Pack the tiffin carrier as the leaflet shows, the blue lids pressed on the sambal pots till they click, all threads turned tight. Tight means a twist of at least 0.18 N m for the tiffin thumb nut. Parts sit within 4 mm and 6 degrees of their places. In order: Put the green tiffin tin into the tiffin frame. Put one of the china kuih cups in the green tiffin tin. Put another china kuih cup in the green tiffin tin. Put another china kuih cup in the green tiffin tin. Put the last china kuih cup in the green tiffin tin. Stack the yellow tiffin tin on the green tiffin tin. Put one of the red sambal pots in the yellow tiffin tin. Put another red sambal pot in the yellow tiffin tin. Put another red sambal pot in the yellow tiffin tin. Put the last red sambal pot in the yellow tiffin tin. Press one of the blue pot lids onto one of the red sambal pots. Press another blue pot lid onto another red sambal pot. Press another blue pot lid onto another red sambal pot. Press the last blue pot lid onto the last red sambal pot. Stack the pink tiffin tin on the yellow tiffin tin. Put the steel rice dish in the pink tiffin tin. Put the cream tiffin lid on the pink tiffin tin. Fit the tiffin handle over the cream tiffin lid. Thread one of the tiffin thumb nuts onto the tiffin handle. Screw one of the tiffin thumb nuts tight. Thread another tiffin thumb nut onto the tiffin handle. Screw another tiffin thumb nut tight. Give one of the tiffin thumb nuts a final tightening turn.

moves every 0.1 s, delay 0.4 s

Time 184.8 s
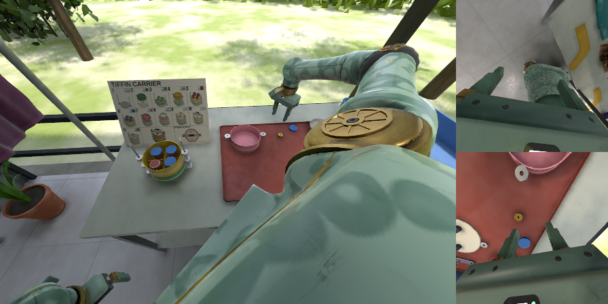C552 R566619400499600498435500576055e589534337 L413654235500600499564500577110e457612180 E450552

hold
hold
R499500500
hold
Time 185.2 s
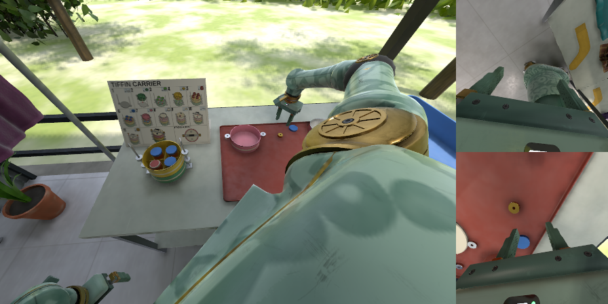C552 R572629403499600499435500576055e584540341 L413654235500600499564500577110e457612180 E450552

hold
B496496500
B489489500
B483483500
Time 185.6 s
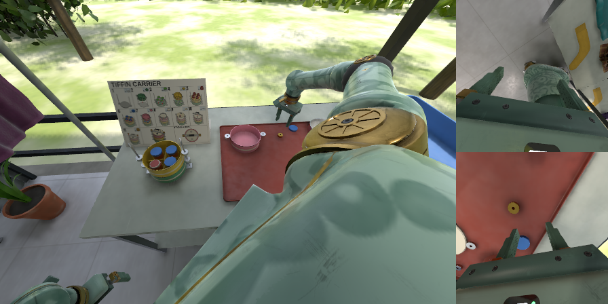C552 R572630403499600499435500576055e584540341 L413654235500600499564500577110e457612180 E450552

B478478501
B477477501
B479479501
B484485500
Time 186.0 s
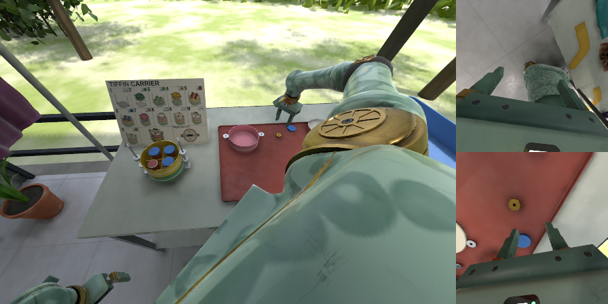C552 R573630403500600499435501576055e583540341 L413654235501600499564500577110e456612180 E450552

B491491500
hold
hold
hold
